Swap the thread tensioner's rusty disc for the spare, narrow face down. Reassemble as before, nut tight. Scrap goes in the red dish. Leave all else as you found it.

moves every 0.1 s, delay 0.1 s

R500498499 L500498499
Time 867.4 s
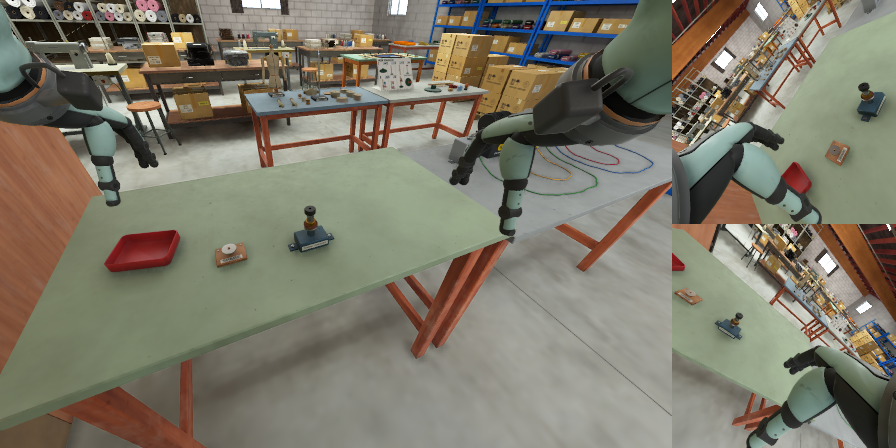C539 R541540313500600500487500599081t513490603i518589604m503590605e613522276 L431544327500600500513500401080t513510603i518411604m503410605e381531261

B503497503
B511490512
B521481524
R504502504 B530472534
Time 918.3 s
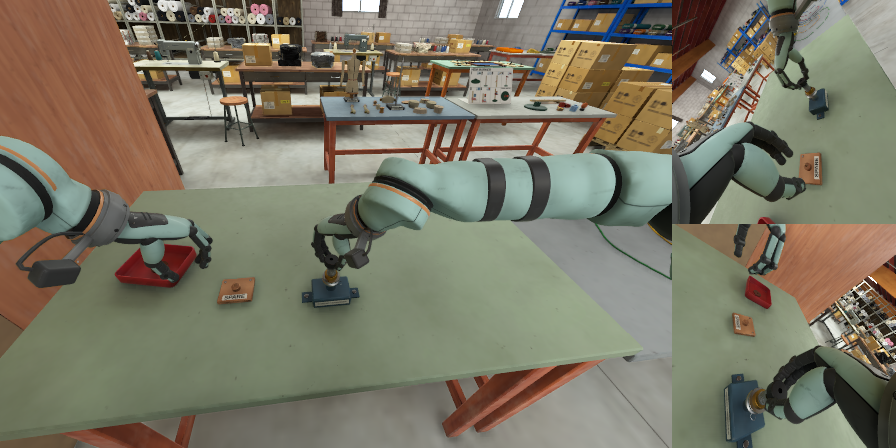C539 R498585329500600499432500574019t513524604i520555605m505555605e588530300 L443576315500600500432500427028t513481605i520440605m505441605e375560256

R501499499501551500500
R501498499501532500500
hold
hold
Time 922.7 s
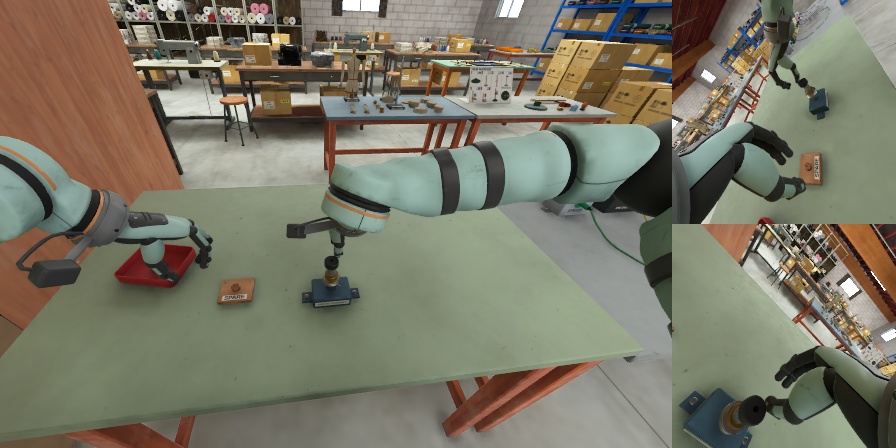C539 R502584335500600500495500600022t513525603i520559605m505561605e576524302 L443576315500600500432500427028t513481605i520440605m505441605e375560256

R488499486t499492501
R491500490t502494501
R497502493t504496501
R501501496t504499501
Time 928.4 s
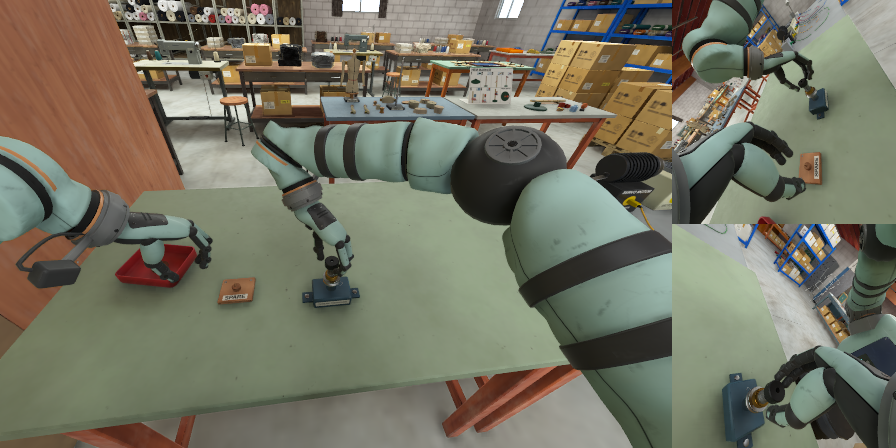C539 R498585329500600500570500429033t508517604i521562605m506563606e539528305 L443576315500600500432500427028t513481605i520440605m505441605e375560256

R507462502e491468485 Le501502502
R517460508i500501500e492465483
R526464514t501500500
R526473513
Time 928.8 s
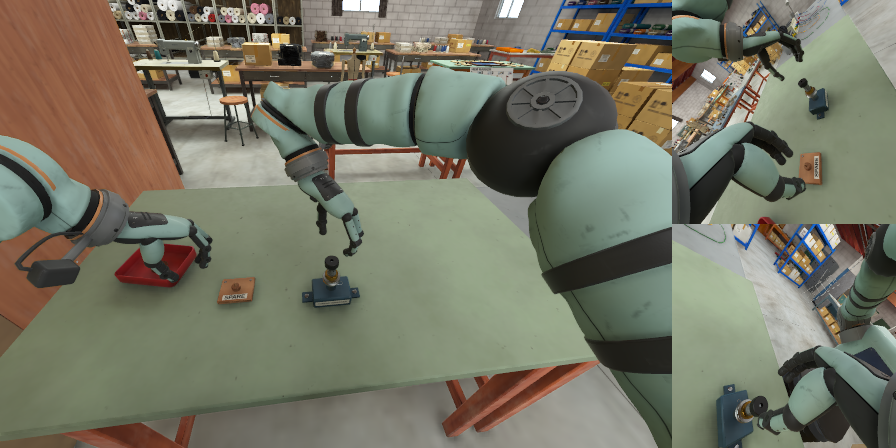C539 R502571331500600500570500429050t512508605i520570605m506570605e538516299 L444576315500600500432500427028t513481605i520440605m505441605e375560256

R519484509
R510493505
hold
R501499498
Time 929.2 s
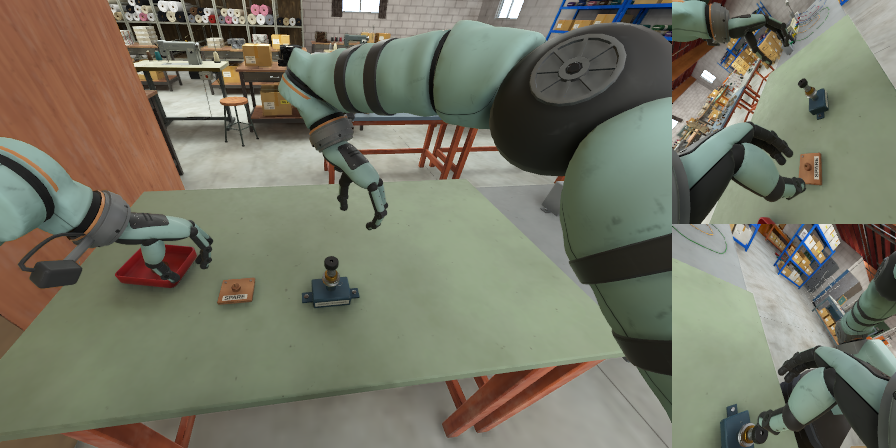C539 R509563336500600500570500429050t512508605i520571605m506570605e538511297 L443576316500600500432500427028t513481605i520440605m505441605e375560256

hold
hold
hold
R503500498
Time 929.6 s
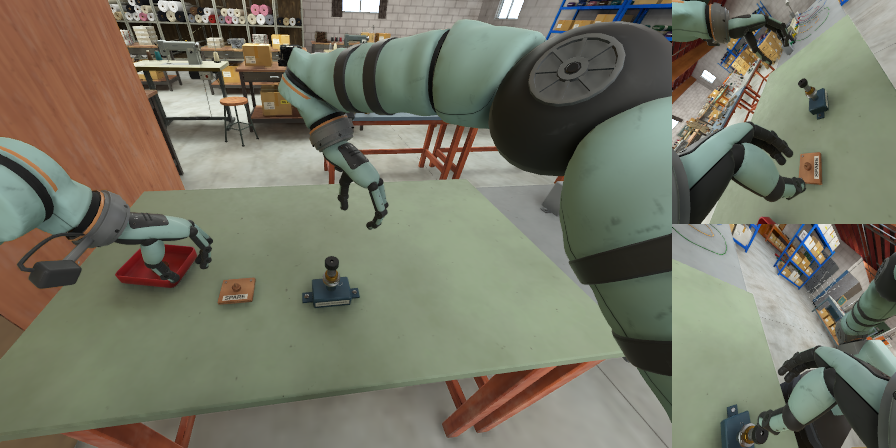C539 R509563336500600500570500429050t512508605i520571605m506570605e538511297 L443576316500600500432500427028t513481605i520440605m505441605e375560256

hold
hold
hold
hold
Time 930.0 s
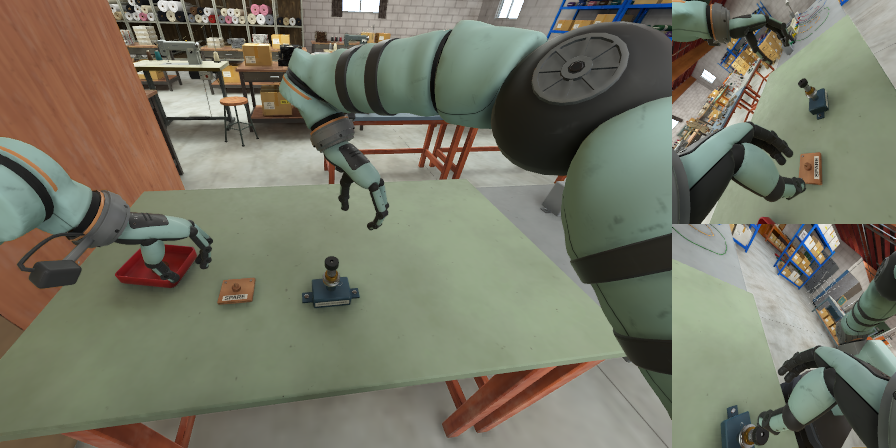C539 R509563336500600500570500429050t512508605i520571605m506570605e539511297 L443576315500600500432500427028t513481605i520440605m505441605e375560256

hold
hold
hold
hold
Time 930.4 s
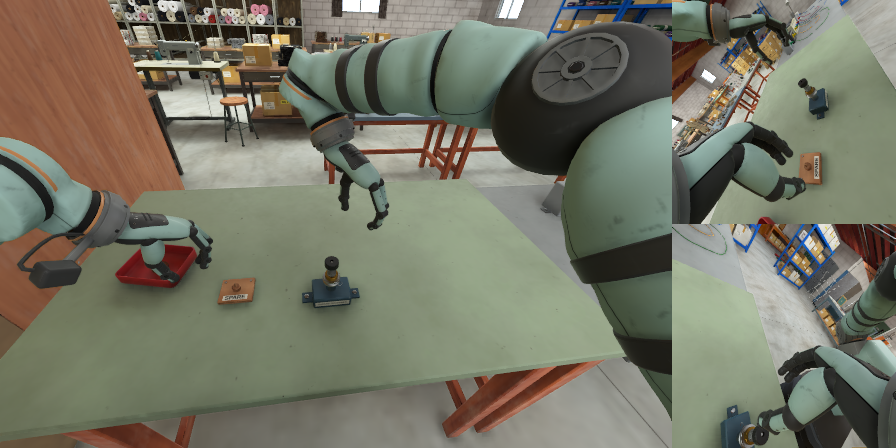C539 R509563336500600500570500429050t512508605i520571605m506570605e539511297 L443576315500600500432500427028t513481605i520440605m505441605e375560256

hold
hold
hold
hold
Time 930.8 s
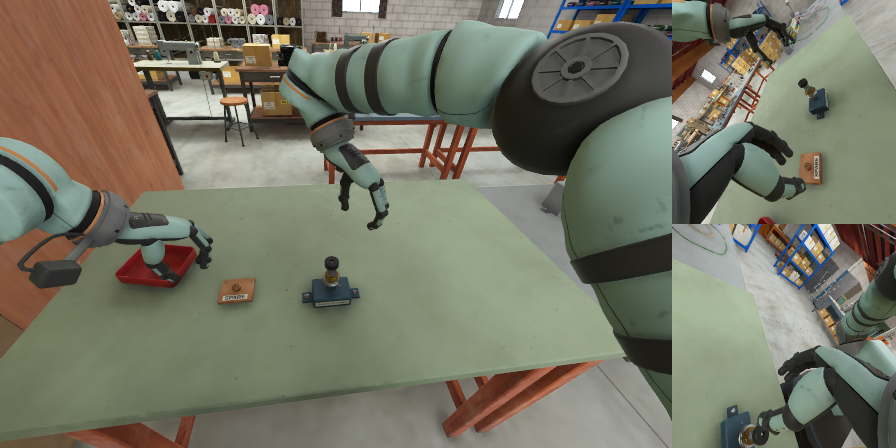C539 R509563336500600500570500429050t512508605i520571605m506570605e539511297 L443576315500600500432500427028t513481605i520440605m505441605e375560256

done
